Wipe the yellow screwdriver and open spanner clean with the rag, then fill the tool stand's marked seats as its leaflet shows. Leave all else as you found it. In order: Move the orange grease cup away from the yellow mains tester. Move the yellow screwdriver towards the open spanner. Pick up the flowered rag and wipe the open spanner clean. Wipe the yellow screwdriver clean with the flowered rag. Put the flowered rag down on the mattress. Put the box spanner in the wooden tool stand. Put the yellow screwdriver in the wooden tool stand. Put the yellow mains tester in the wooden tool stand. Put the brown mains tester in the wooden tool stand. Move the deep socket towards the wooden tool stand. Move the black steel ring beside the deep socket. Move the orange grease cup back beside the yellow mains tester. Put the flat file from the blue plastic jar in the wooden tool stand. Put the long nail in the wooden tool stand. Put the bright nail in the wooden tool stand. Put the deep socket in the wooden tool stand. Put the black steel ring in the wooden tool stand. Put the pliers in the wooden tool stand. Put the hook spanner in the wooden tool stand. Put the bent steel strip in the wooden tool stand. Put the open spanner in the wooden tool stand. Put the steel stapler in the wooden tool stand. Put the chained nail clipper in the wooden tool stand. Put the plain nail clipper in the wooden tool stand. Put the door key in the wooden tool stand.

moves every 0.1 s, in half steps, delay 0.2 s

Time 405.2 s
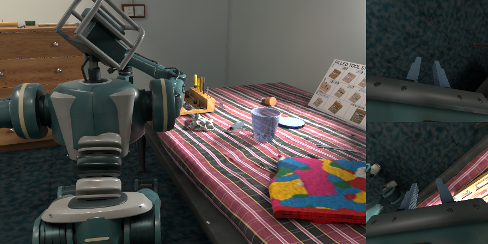C520 R429621641501600501522499597043e489588601 L333653605494594534568479570028e295606524

hold
hold
hold
hold
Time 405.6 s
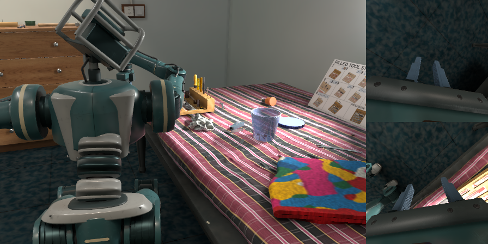C520 R429617641501600501522499597064e489584601 L333653606494594534568479570028e295607524

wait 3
R503500502499500502500
R505502503499502504500
R507502505498504506500
R508502506497504508500
R511502508499504509500e514516500
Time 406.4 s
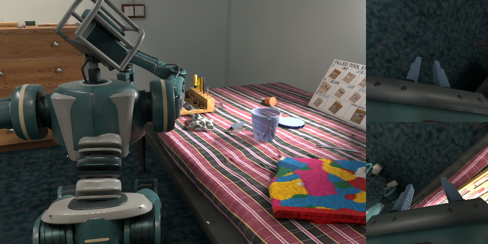C520 R430617642499600500523500597064e489584601 L333653606494594534568479570028e295607524

R515504510497504510500e514524500
R516506512497504510500e518520498
R521506512496506512500e521520498
R524502515498508513500e527524497
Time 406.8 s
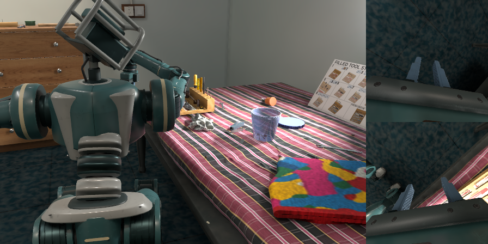C520 R433618644492600498526504596064e494588601 L333653605494594534568479570028e295607524

R529506518498510516500e529530494
R533506519498510516500e530532492
R539508521498512516500e530530492
R545508522497514518500e535530488
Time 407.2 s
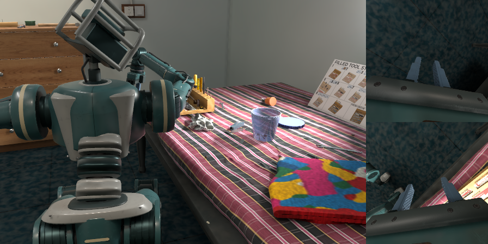C520 R439619647480598497532509594064e500594599 L333653606494594534568479570028e295607524

R553508523499514519500e539530486
R560508523500516517500e539534483
R567508523500518517500e540532482
R576510524501520516500e543532477
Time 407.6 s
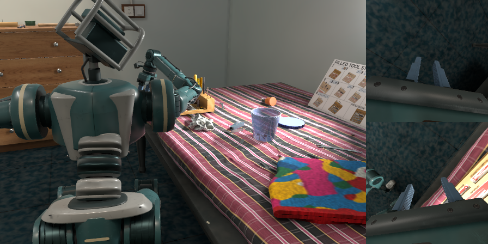C520 R449621652467594499540515591064e508601596 L333653605494594534568479570028e295607524

R586510524503522517500e546532474
R595512521504524515500e549532469
R605512518505526513500e549532466
R613510514505526513500e548528463
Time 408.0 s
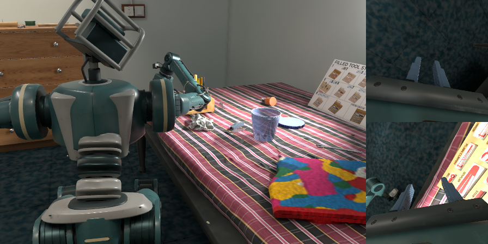C520 R464622657457590505550519585064e515606592 L333653606494594534568479570028e295607524

R622508511506528512500e551522460
R631506505507530507500e550522454
R640502496509532504500e552518451
R647496489510532503500e553512447
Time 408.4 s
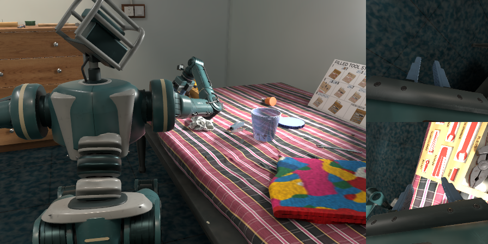C520 R493625660450584520566522572064e529614582 L333653605494594534568479570028e295607524

R653488481512532501500e549506444
R657482472512534496500e548502443
R659472463515534493500e548496439
R657460455516534492500e546490439
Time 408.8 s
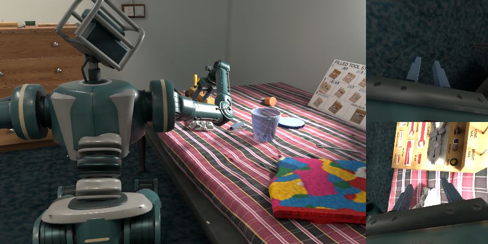C520 R522624658454581536579519558064e538615573 L333653606494594534568479570028e295607524

R656448446516532487500e543482440
R650434440517532483500e540474443
R642418434518532481500
R632398432522528479500
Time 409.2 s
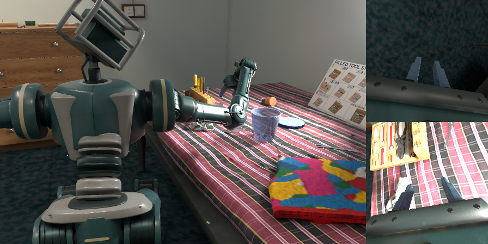C520 R561613646474577558594506535064e550612556 L333653605494594534568479570028e295607524

R621380434528522481500
R613368433539516486500
R609368430553510491500e506480495
R605384425562504495500e497492510
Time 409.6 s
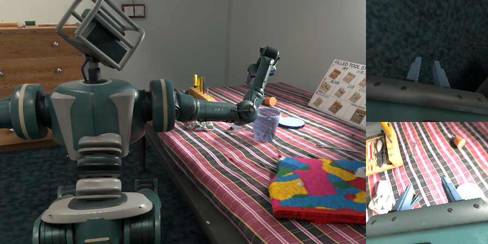C520 R589589632496565576598488515064e555603547 L333653606494594534568479570028e295607524

R599414423566500500500e494494518
R593442424568500501500e491496523
R583464431568502501500e494494523
R576478441567508499500e494496523
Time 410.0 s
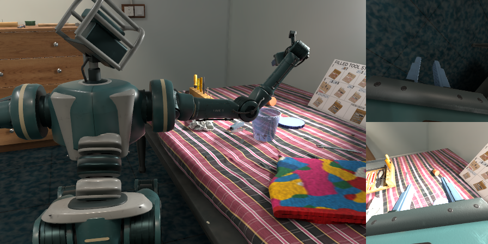C520 R609568616500530595598481506064e555601549 L333653606494594534568479570028e295607524

R585478432562524495500e490490527
R611480402551552497500e489486529
R634496360537578504500e489486526
R637536320523592516500e489484526
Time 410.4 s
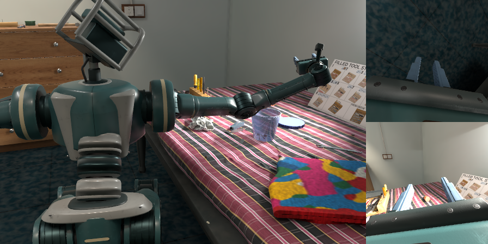C520 R628561601508480598597480489064e554600553 L333653606494594534568479570028e295607524

R621586299512596531500e491482526
R594638295508594545500e489484526
R563674311502590553500e488476528
R533650357494580547500e486482530
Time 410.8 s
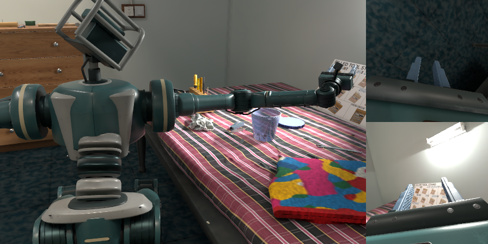C520 R656569563566467568571498430064e552596558 L333653605494594534568479570028e295607524

R518566412489566529500e480490535
R516480457487554508500e481494533
R514428488487546494500
R508406506492540487500
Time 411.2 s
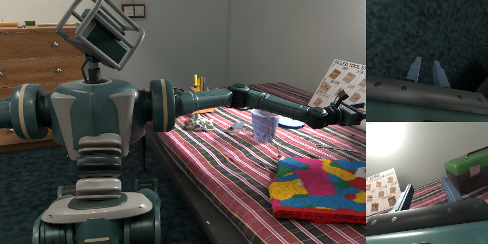C520 R666597531598494518518510402064e549593563 L333653606494594534568479570028e295607524

R497400518494538484500
R486404527496536482500
R475412531498534482500
R469420534506530482500
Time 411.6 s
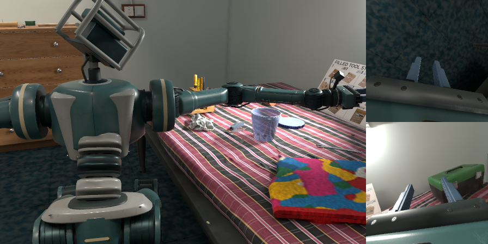C520 R667577531597485483483503401064e544593571 L333653605494594534568479570028e295607524

R461430534515528479500
R458448529535522475500
R459472520559514468500
R467496508580508463500e493510507
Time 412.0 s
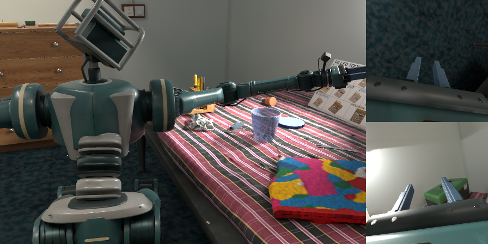C520 R660560538588474460463515408064e540594576 L333653605494594534568479570028e295607524

R479518502589500465500e496510502
R487530498588498466500
R491538499585498467500
R493544503582498467500e498500503
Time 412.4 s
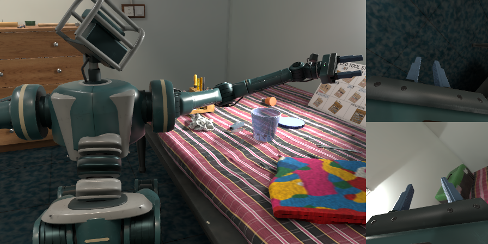C520 R653561539580483443471572438064e539595577 L333652606494594534568479570028e295607524

R494544505580500471500e502500501
R495544511576502473500e503502500
R497544515573504476500e501500498
R496546519569506478500e503498500
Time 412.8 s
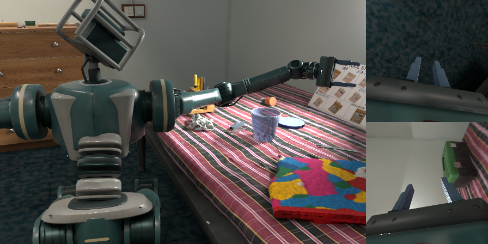C520 R652569540579500439490598486064e538596578 L333653605494594534568479570028e295607524

R495544521567508481500e499494502
R495544524563508483500e500500500
R496542527559510486500
R495540528557510489500e501500498
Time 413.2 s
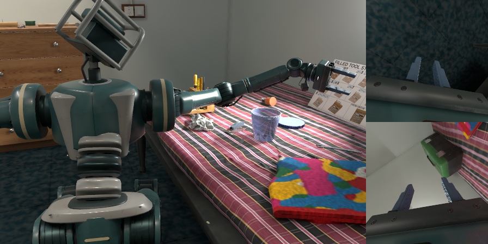C520 R651580545578522441509589545064e538596578 L333653605494594534568479570028e295607524

R492538531554510489500
R494534530550512491500e500496500
R492534531546512494500e500498500
R492530529542510496500e499498502
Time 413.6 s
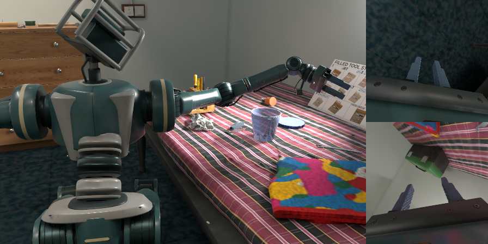C520 R649589551576539448521561577064e538595578 L333653606494594534568479570028e295607524

R491528530540510496500e502500501
R492524529537510497500e500502500
R493524527533510499500
R493520524529508501500e501500498
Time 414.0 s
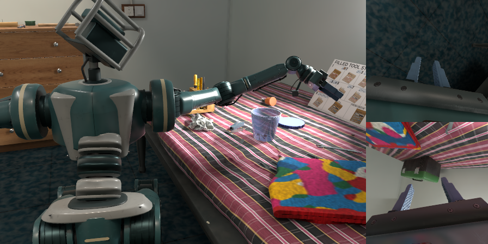C520 R648594557574551456529536589064e538595578 L333653605494594534568479570028e295607524

R492518521526508501500e501500498
R493514520524508500500e500498500
R493512520520506499500e502500501
R494510515516506502500
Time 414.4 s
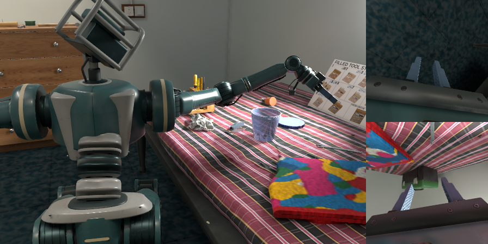C520 R646599563571561464536513592064e538595578 L333653606494594534568479570028e295607524

R496508512513506502500
R497506508510504500500
R498506506506502499500
hold
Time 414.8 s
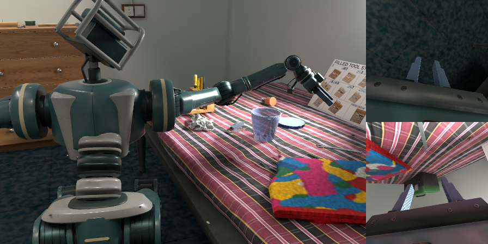C520 R645601567569565468540502592064e538595578 L333653605494594534568479570028e295607524

R499500502502500501500
hold
hold
hold
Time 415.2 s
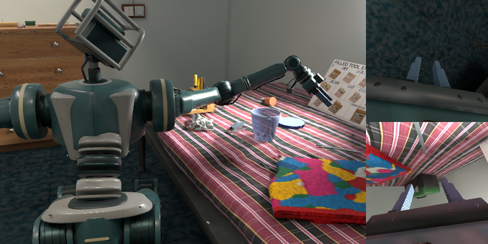C520 R645602567569566470541500591064e537595578 L333653605494594534568479570028e295607524

R500540500e496528502
R500578500e492550504
R502592501e488554504
R500588497e487550501
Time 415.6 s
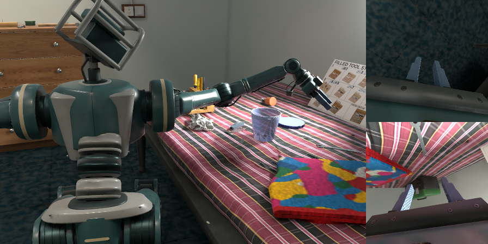C520 R645610567569566470540500591064e536600579 L333653606494594534568479570028e295607524

R500592500
R500584500
R497552500
R498516499
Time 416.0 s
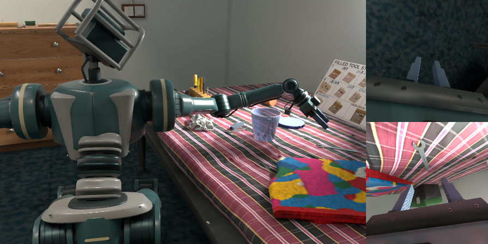C520 R645628567569566470541500591064e534608579 L333653606494594534568479570028e295607524

R500500500
hold
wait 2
Re498490506
Re493470517
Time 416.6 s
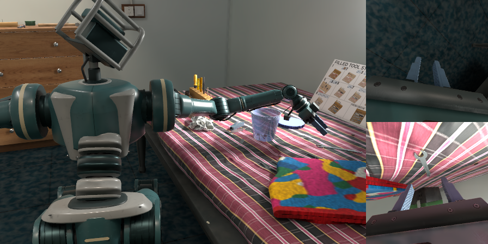C520 R645632567569566470541500591064e533611579 L333653605494594534568479570028e295607524

Re491452523
R500498500e493444520
Re495446514
Re499448509
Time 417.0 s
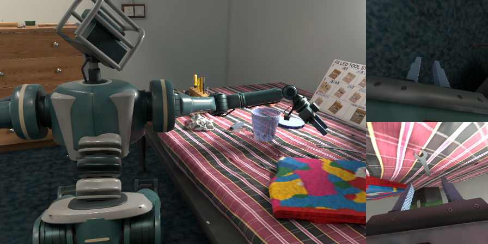C520 R645632567569566470541500591064e532602583 L333653606494594534568479570028e295607524

Re501444506
Re502448501 Le500502500
Re502454497
Re505454493
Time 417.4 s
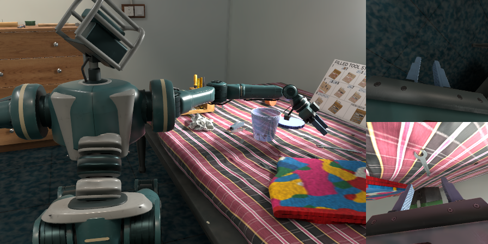C520 R645632567569566470540500592064e532591584 L333653606494594534568479570028e295607524

Re507456490
R500498500e508460489
Re508460486
Re509462484
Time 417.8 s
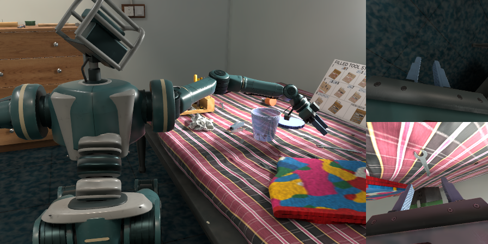C520 R645632567569566470540500591064e533581582 L333653605494594534568479570028e295607524

Re510468483
R501500498e511470481
Re512472479
R501498498498500499500e512474479
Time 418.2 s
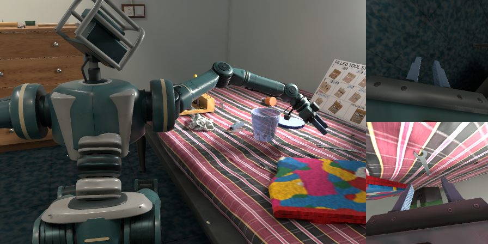C520 R645632567569566470540500591064e535573578 L333653605494594534568479570028e295607524

Re508478481
hold
hold
R515524493500500500482
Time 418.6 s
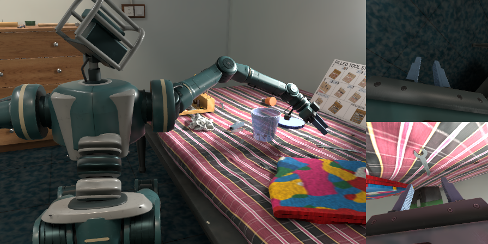C520 R645632567569566470540500592064e537569575 L333653605494594534568479570028e295607524

R531546488500498500465
R538556485500496500500
R534548487500496500500
R528536488
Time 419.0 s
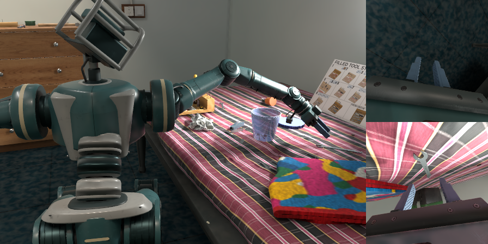C520 R649638565569566470540500592048e543577571 L333653606494594534568479570028e295607524

R521526491
R520520492
R519518494
R511510495
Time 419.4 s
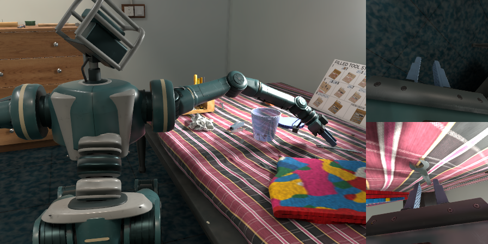C520 R655646563569566471539500592029e548585566 L333653605494594534568479570028e295607524

hold
R500500500
hold
hold
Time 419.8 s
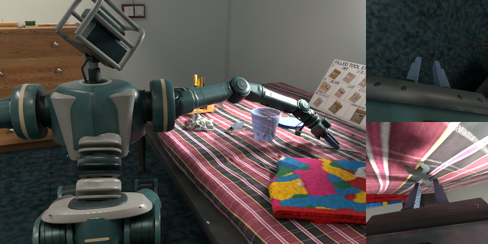C520 R657648562569566471538500592029e549588564 L333653605494594534568479570028e295607524

hold
R498500499
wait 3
R500504500
R500508500
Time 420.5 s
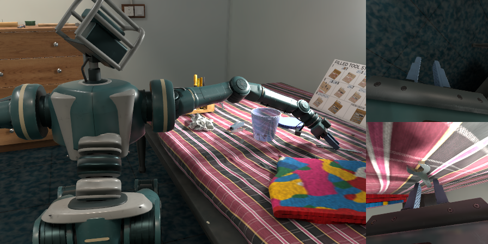C520 R657648562569566471538500592029e549587564 L333653606494594534568479570028e295607524

R502510501
R500500500
hold
hold
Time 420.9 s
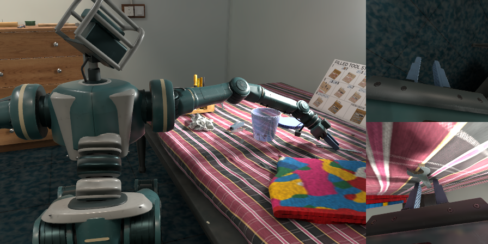C520 R657648562569566471538500592029e549588564 L333653606494594534568479570028e295607524

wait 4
R500502500500500500471
hold
hold
hold
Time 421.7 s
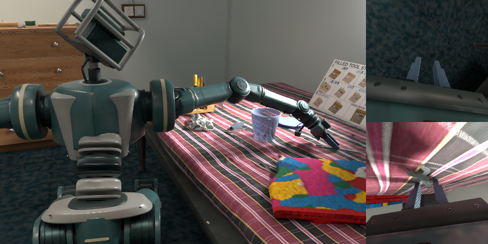C520 R657648563570566471538500592019e549588564 L333653605494594534568479570028e295607524

hold
hold
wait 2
R503486500
R504468498
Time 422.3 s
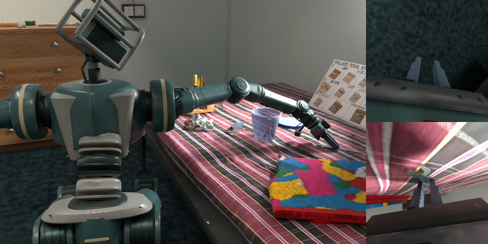C520 R657648562570566471538500592015e549588564 L333653605494594534568479570028e295607524

R503448500
R502442501
R499460502500500500500
hold
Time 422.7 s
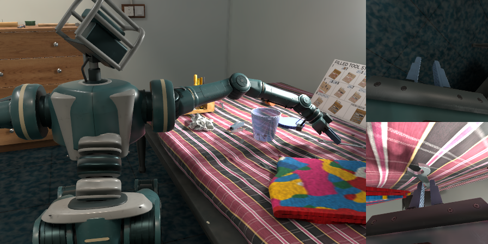C520 R657639562569566471538500592015e548582564 L333653605494594534568479570028e295607524

hold
hold
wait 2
R500496500 L500498500
R500488500e501488498 L500490500e500490500
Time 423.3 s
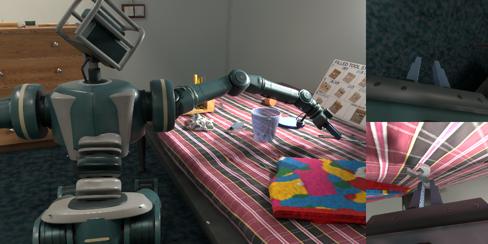C520 R657637562569566471538500592015e548581564 L333653606494594534568479570028e295607524

R500478500e501476498 L500476500e500476500
R500466500e501466498 L500466500e500464500
R500458500e500458500 L500458500e500462500
R500448500e499452502 L500450500e500458500
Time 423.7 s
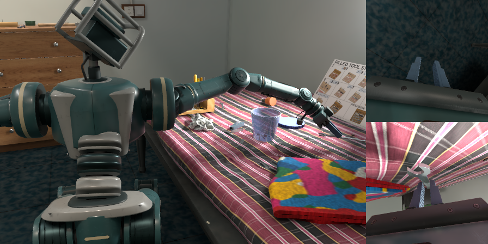C520 R657635562569566471538500592015e548578564 L333650606494594534568479570028e295604524

R500450500e499452502 L500452500e500454500
R500454500e500454500 L500454500e500454500
R501454498e500454500 L500454500e500456500
R500454500e500456500 L500456500e500456500
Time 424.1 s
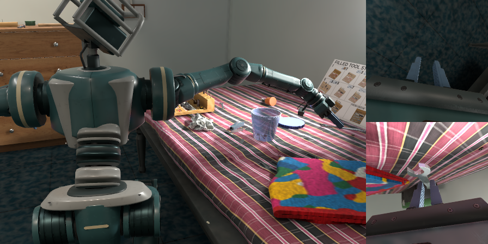C520 R657623562569566471538500592015e548565564 L333638606494594534568479570028e295592524

R500456500e499456502 L500458500e500456500
R500458500e499456502 L500458500e500456500
R500456500e500456500 L498456499e500456500
R500456500e500456500 L500458500e500458500
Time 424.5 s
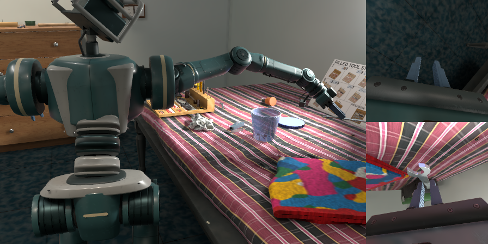C520 R657614562569566471538500592015e548558564 L333630606494594534568479570028e295585524

R500456500e500456500 L500458500e500456500
R500456500e499456502 L500456500e500454500
R500456500e499456502 L500454500e500454500
R500454500e500454500 L500456500e500456500
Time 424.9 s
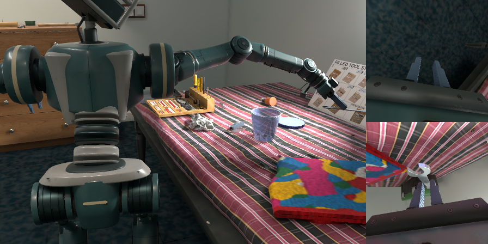C520 R657603562569566471538500592015e548546564 L333619606494594534568479570028e295573524

R500458500e500456500 L500460500e500458500
R500470500e500464500 L500470500e501460498
R500482500 L500480500e500472500
R500492500
